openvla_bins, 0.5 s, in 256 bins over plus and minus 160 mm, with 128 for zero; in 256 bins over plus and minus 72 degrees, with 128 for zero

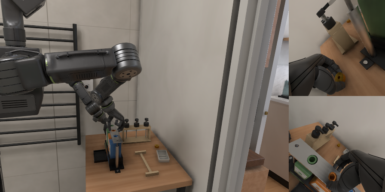R -146 165 917, -19 96 21, 92 10 37, 31, tips 14 15 104, 19 58 105, 5 58 105, -9 36 47, -18 35 43. L -214 242 1144, -4 97 23, -95 3 -30, 17, tips 13 -24 105, 20 -54 105, 6 -53 105, -9 -36 47, -19 -35 43. Base. Camera 517, 4 -97 -23

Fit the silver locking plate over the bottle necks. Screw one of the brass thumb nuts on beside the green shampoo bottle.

128 129 128 128 128 128 49 128 128 128 128 128 128 128 128 127 128 128 128 128 128 128 128 128 128 128 128 128 6 128 128 128 128 128 128 128 128 128 128 128 128 128 128 128 128 128 128
